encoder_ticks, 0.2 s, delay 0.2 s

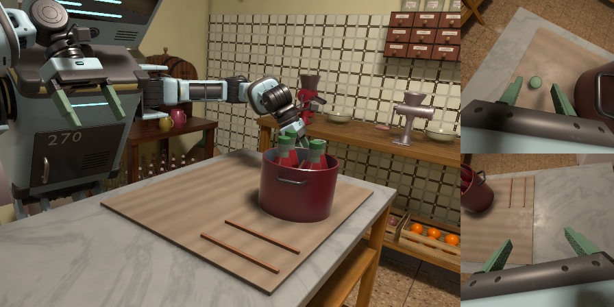R joints 141 40 -75 124 -94 90 65, 472 -109 241, 54 20 -82, 34 -94 0, 105. L joints 123 75 -88 102 -116 72 53, 586 493 78, 53 22 -82, 37 -93 0, 57. Torso joints 352. Base. Camera 1127 -397 393, -67 68 -30, 70 72 6
3649,2503,1197,3453,981,3070,2789,105,3445,2898,1047,3214,724,2862,2657,57,352,0,0,2048

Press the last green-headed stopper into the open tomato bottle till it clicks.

3649,2503,1197,3453,981,3070,2789,105,3439,2895,1046,3208,721,2855,2657,57,352,0,0,2048
